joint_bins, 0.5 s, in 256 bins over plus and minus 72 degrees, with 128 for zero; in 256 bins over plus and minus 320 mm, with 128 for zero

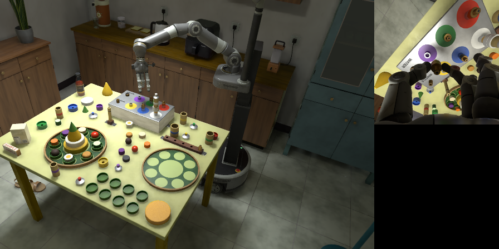R joints -22 51 19 61 -36 84 -109, 647 381 1102, -4 5 -100, -54 84 6, 22, tips 0 -25 176, 30 95 176, 0 21 178, -30 99 175. Torso joints 872. Base. Camera -55 2080 2133, 16 -78 -60, -96 -25 8

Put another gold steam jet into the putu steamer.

131 140 128 124 129 119 126 12 128 128 128 128 128 128 128 128 128 128 128 128 128 128 128 128
